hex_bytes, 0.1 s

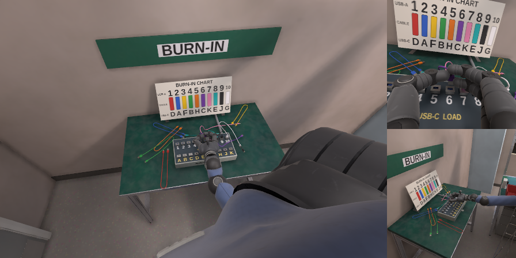R 68 846 658, -10 30 95, 99 -8 13, 1, tips 0 -15 160, 15 1 159, -15 14 161. Base. Head -35 50. Camera 952, 0 77 64, 100 0 0

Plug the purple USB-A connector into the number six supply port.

800800800800800800FFF800800800800800800800800800800800800800800
